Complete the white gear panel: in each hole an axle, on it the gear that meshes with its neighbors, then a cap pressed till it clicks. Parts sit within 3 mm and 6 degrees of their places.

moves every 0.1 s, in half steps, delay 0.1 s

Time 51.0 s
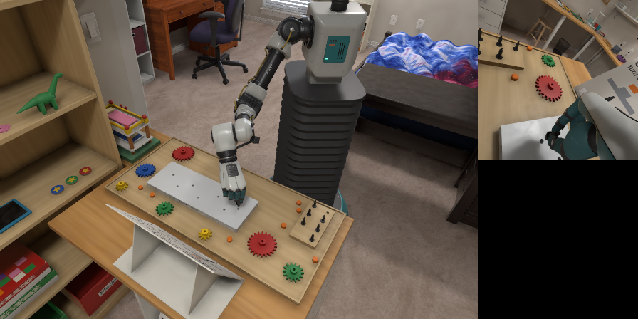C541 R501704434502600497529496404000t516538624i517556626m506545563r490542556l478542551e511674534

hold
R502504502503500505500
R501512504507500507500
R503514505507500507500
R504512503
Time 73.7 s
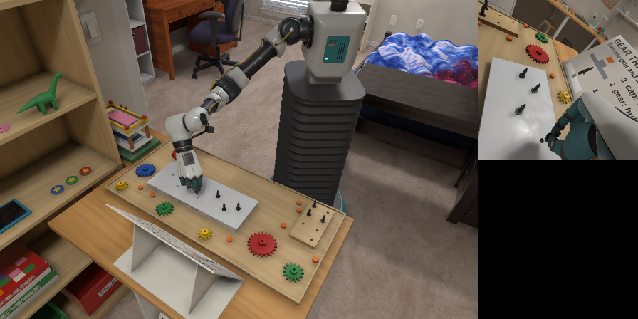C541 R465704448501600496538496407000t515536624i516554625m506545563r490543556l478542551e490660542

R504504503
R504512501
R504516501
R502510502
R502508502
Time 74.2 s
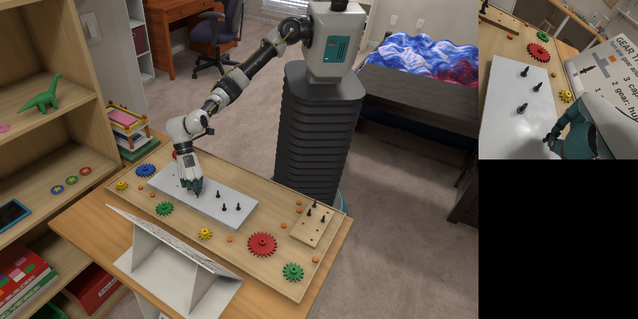C541 R465707448501600496538496407000t515536624i516554625m506545563r490543556l478542551e491661542

R502506502
R502502502
hold
hold
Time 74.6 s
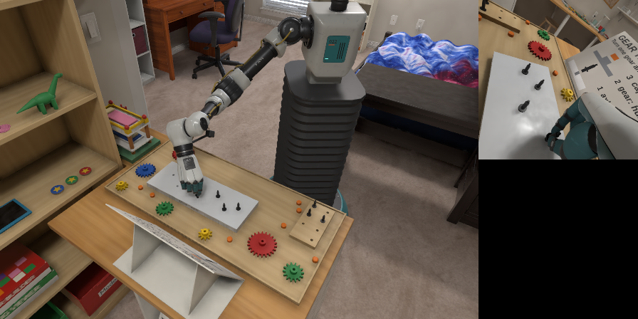C541 R465709448501600496538496407000t515536624i516554625m506545563r490543556l478542551e491661541

hold
R504500503
R504506503
R504510503
R502506502
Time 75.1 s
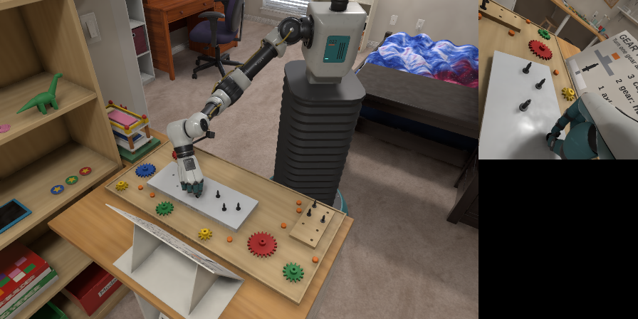C541 R465710448501600496537496407000t515536624i516554625m506545563r490543556l478542551e492661541

R502500502
hold
hold
Rt501506498i501495498
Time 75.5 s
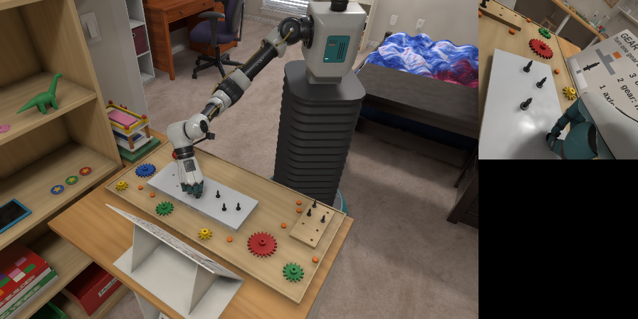C541 R465711448501600496538496407000t515536624i516554625m506545563r490543556l478542551e492662541

Rt501500500i500499500
R501494504t500498500i500502500
R501490504t500496500i499504500
R501476504t500492500i499510499m500500502r500499502l500499501
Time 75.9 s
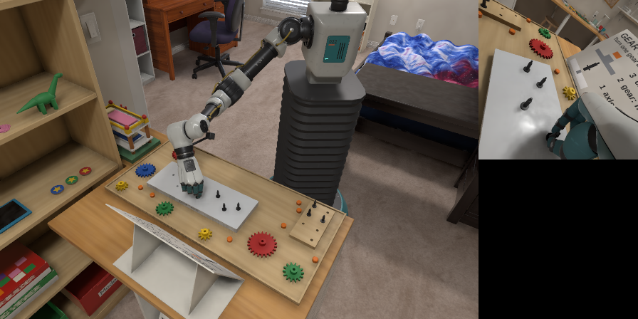C541 R465711448501600496537496407002t515534624i516556626m506545563r490543556l478542551e492662541

R508462501m500499505r500498506l501497503
R531456496500498500500t500497500i499506500m500499504r500499504l500499504
R558460490m500499506r500497504l501499503
R587470484500496500500m500500505r500498504l500501504
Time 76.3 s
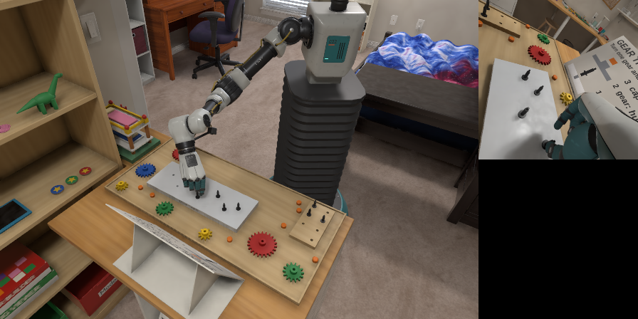C541 R469704447501600496538496408011t515528624i515565625m506544567r490542561l478540554e491661542

R604482480500496500500m500500505r500499505l501499504
R612490479500494500500m500500502l501499504
R612494479502494500500m500500502
R612494479502494500500m500500502l500500501
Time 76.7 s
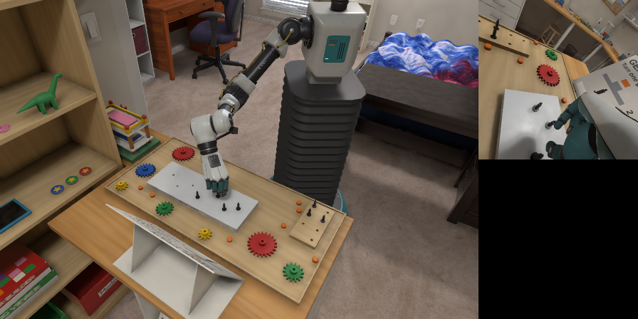C541 R489702442501600497541497409010t515529624i515565625m506543572r490540566l479539559e497667541

R614496477502494500500
R612496479500492500500
R612496479500492500500
R612496479502492500500
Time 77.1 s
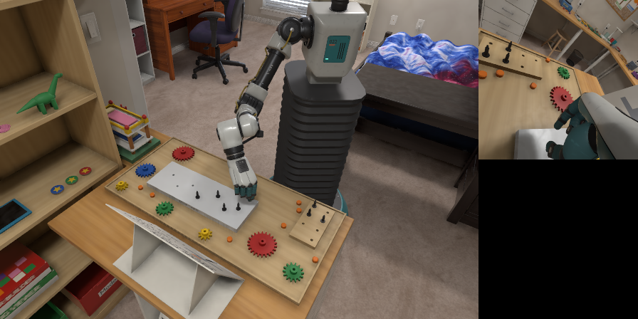C541 R511701437501600497545497411010t515529624i515565625m507543574r490540566l479539559e512675534

R610496479502494500500
R612496479502492500500
R612498479500492500500
R612496479500494502500
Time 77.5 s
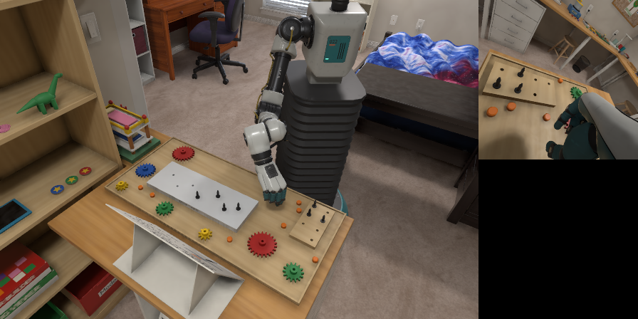C541 R537702431501600499551499414010t515529624i515565625m507543574r490540566l479539559e536679525

R612496479502494502500
R612498479502494500500
R608500478500494500500
R599502481
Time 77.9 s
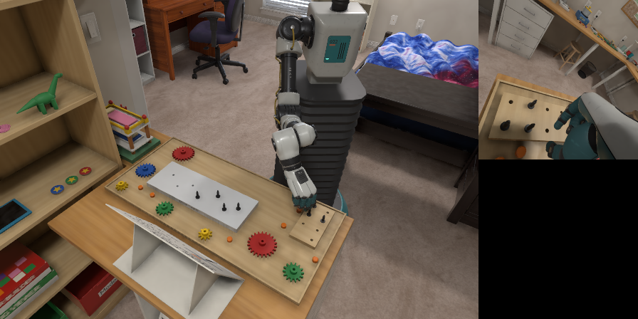C541 R559702426500600500554500416010t515529624i515565625m507543574r490540566l479539559e554677520

R583502485500498502500
R560508490500498500500
R535514495
R516512500
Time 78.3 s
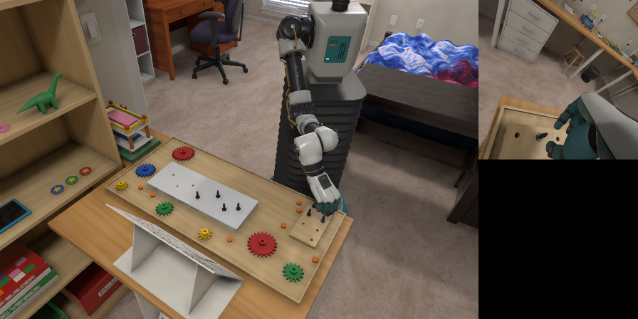C541 R571704423500600500555500417010t515529624i515565625m507543574r490540566l479539559e563674518

hold
R502498502
hold
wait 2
R500516502t500504500i501495500
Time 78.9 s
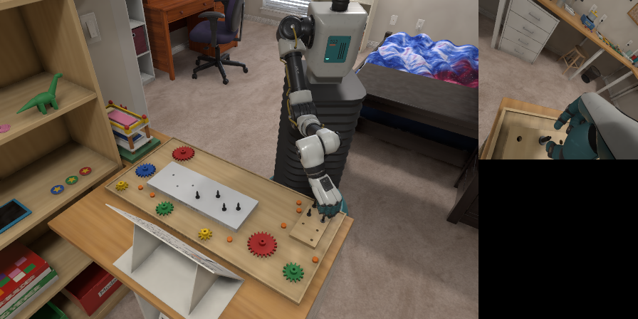C541 R572705423500600500555500417010t515529624i515565625m507543574r490540566l479539559e564674519

R500534502
R500536502i500495500
R502522500t499503500i500495500
R502510502t499503500i500495500
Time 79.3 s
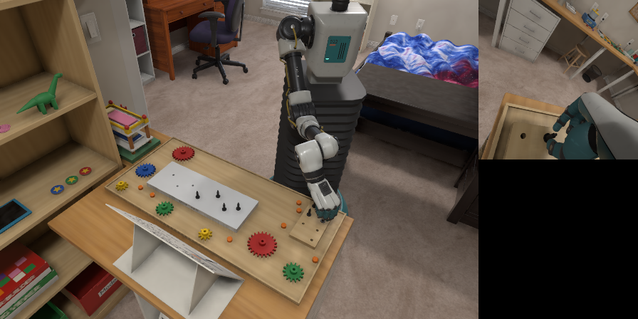C541 R572711423500600500555500417004t516533624i516560626m507543574r490540566l479539559e563675520

R502502502t500503500i501495500
Rt500504500i501494500
R502492502t500504500i500498500
R502476502t500503499i500495498
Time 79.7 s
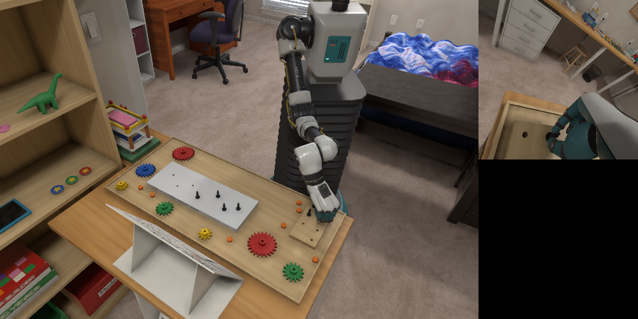C541 R572712423500600500555500417000t515535624i516556626m507543574r490540566l479539559e563675520

R498458502t501507498i502491496m500500497r500500498l500500498
R485438506t501512496i502489495r500500497l501500497
R464428513t502514495i502492496m500500497
R436434524500502500500i501493496m500500497r500500497l501501497
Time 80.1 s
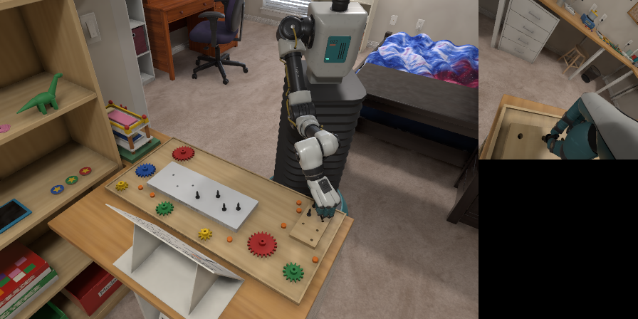C541 R571705423500600500555499417000t515534625i517552626m507543572r490540564l479539558e563675519

R411450532t502511496i502491496m500500497r500500497
R396472538500502500500t501509497i501489495m500500497l500500498
R392482538500502500500t501508497i502488495m500500497r500500497l500500498
R392492540500502500500
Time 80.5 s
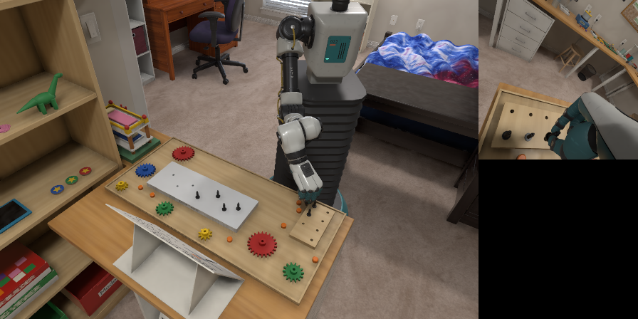C541 R554695429500600499554499416000t515537623i517555626m507543569r490540561l479540555e551677521

R392494538500502498500i502489496m500500497r500501497l500501498
R392498538500504498500
R390496537m500500497r500501498l500501498
R392496538498504500500
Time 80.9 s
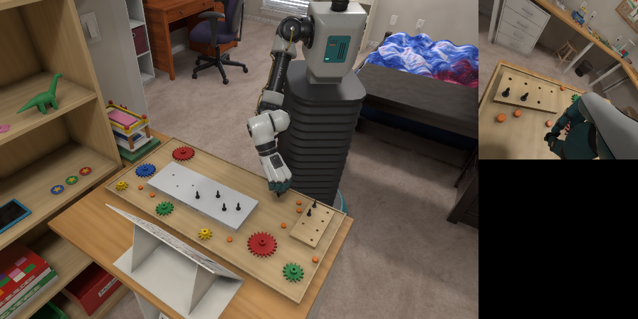C541 R532695437501600499552499415000t515537623i517555625m507544565r490541558l479541552e528679528

R390496537
R392498538498504500500m500501499r499501499l500501499
R392496538
R392496540498502498500
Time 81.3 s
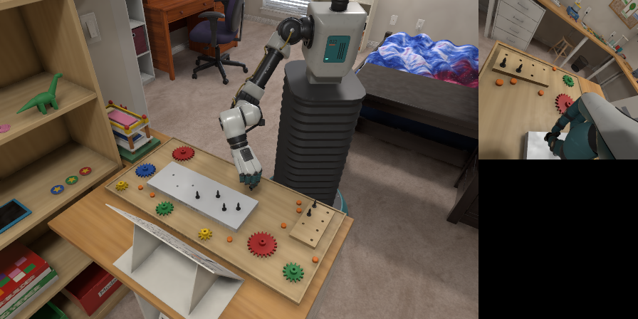C541 R509695445501600498550498414000t515537623i517555625m507544564r490541557l478541551e505674540

R390496539498502498500
R390498539498504500500
R392498538
R394500538500504500500
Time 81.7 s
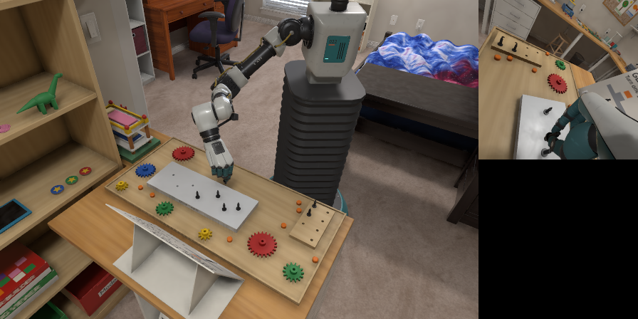C541 R487695453502600497549496413000t515537623i517555625m507545563r490542556l478542551e487661552

R394506536
R407518532
R426528528498502500500
R455534518
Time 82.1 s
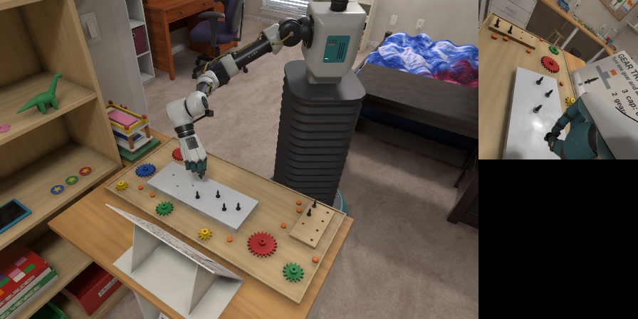C541 R464698461502600497547496412000t515537623i517555625m507545563r490542556l478542551e478649557

R479532509
R497522504
hold
hold
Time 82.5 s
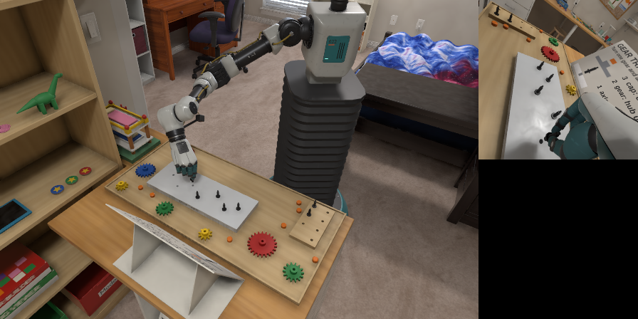C541 R459704463502600496546495412000t515537623i517555625m507545563r490542556l478542551e479651557

hold
R504504503501500504500
R504512503501500508500
R506514503
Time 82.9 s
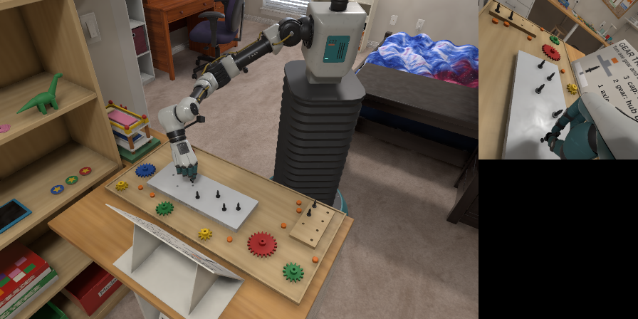C541 R459706463500600496547497412000t515537623i517555625m507545563r490542556l478542551e480652557

R504512503
R502508500
R502506500
hold
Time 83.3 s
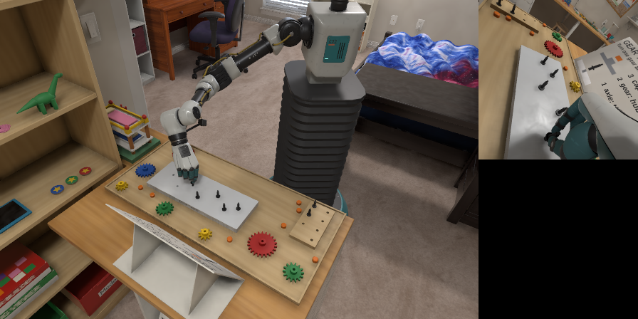C541 R459708463499600496547497412000t515537623i517555625m507545563r490542556l478542551e480654557

hold
hold
R502502502
R502508502
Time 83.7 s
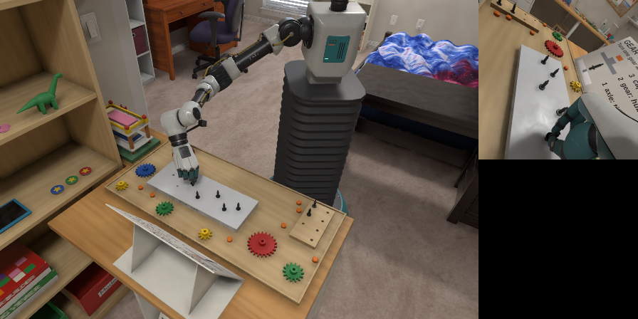C541 R459709463499600496547497412000t515537623i517555625m507545563r490542556l478542551e481654557

R502510502
R502506502
hold
hold
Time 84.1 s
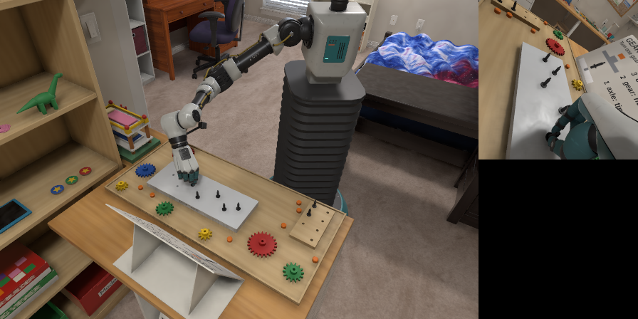C541 R459711463499600496547497412000t515537623i517555625m507545563r490542556l478542551e482655556

hold
Rt501505499i501494498
R502494502t500501500i500499500
Rt500498500i500502500
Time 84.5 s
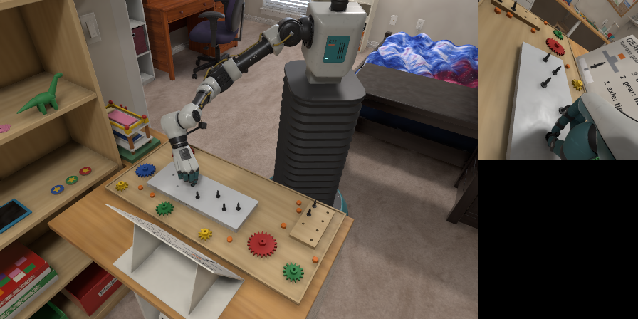C541 R459711463499600496547497412000t515536624i517555625m507545563r490542556l478542551e482655556

R502490502t500496500i500504500
R504478503t500493500i499509499m500500502r500499502l500499501
R508464501t500493500m500499505l501497503
R527456496t500497500i499506500m500499504r500499506l500499504
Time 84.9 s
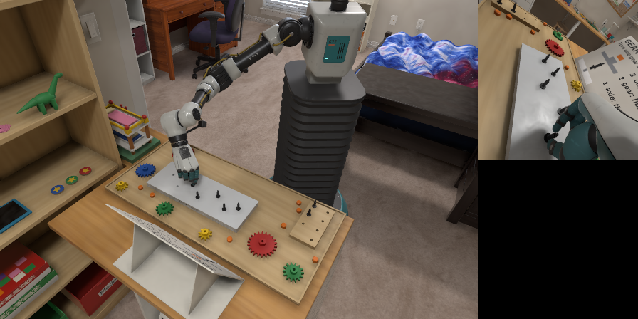C541 R459709463499600496547497412007t515531624i516561625m507545564r490541557l478541551e481654557

R554458485m500499507l500499503
R584470477l501499506
R601482473m500500505r500500502
R607490470t500500501r500500502
